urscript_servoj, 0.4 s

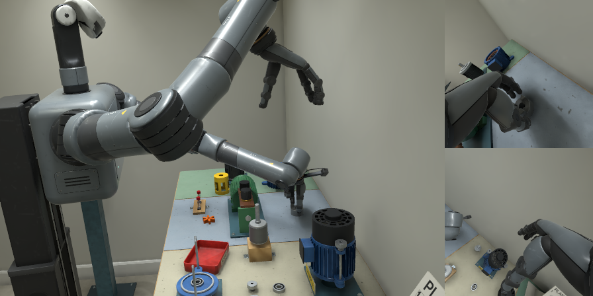R joints 79 75 -38 100 -100 94 -139, 541 -180 478, 0 0 -100, 100 0 0, 96, tips 17 -13 122, 29 106 123, 6 107 125, -18 107 121. L joints 56 18 -62 51 30 -96 123, 675 185 34, 0 -1 -100, -17 -99 1, 55, tips 17 -12 123, 27 -82 124, 6 -84 124, -13 -40 66. Torso joints 753. Camera 260 -1090 668, 13 95 -30, 99 -15 -7
servoj([1.3824, 1.3094, -0.6615, 1.7503, -1.7526, 1.6481, -2.4260]) # right
rq_move(0) # right
set_thumb([0.017, -0.013, 0.122]) # right
set_index([0.029, 0.106, 0.123]) # right
set_middle([0.006, 0.107, 0.125]) # right
set_ring([-0.018, 0.107, 0.121]) # right
servoj([0.9837, 0.3152, -1.0774, 0.8894, 0.5178, -1.6700, 2.1508]) # left
rq_move(110) # left
set_thumb([0.017, -0.012, 0.123]) # left
set_index([0.027, -0.082, 0.124]) # left
set_middle([0.006, -0.084, 0.124]) # left
set_ring([-0.013, -0.040, 0.066]) # left
set_torso([0.753])

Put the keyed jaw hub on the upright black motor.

servoj([1.3836, 1.3081, -0.6621, 1.7504, -1.7533, 1.6490, -2.4249]) # right
servoj([0.9789, 0.2879, -1.0909, 0.8357, 0.5127, -1.6304, 2.1543]) # left
rq_move(133) # left
set_thumb([0.017, -0.015, 0.123]) # left
set_index([0.027, -0.079, 0.125]) # left
set_middle([0.006, -0.079, 0.124]) # left
set_ring([-0.013, -0.040, 0.067]) # left
